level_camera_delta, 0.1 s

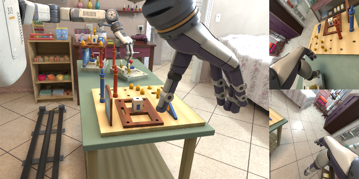R 109 152 325, 0 100 0, 97 0 26, 96, tips 15 -12 123, 21 106 124, 4 106 125, -13 107 122, -28 104 102. L -49 277 1146, -1 100 3, -78 -3 63, 44, tips 15 -17 124, 24 -77 126, 7 -77 126, -10 -41 66, -22 -39 59. Base. Camera 439, 2 38 93, 100 -5 0

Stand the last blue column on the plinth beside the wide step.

R500500500 L485485445499508500501t500500500m500500500r500500500l500500500 B500500500
